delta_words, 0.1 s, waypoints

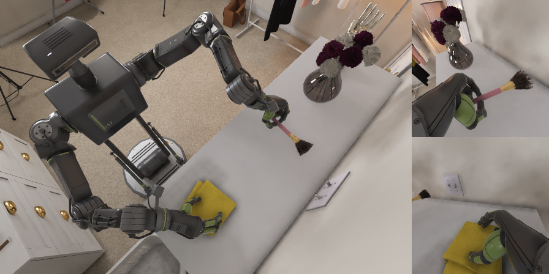R -16 691 80, 52 70 49, 76 -12 -64, 67, tips 15 6 124, 24 88 125, 6 88 125, -10 40 66, -21 39 59. L 225 645 347, 26 89 -37, -82 0 -57, 1, tips 17 -35 105, 19 -56 108, 6 -45 63, -10 -43 56, -22 -41 51. Camera 723, -3 90 43, 100 3 0

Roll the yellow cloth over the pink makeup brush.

R left 1 down 11 tipaway 0 close 1t500500500i500499500m500500500r500500500l500500500 L right 0 tipaway 0 close 1t502487493i504515490m500500500r500500500l501501501
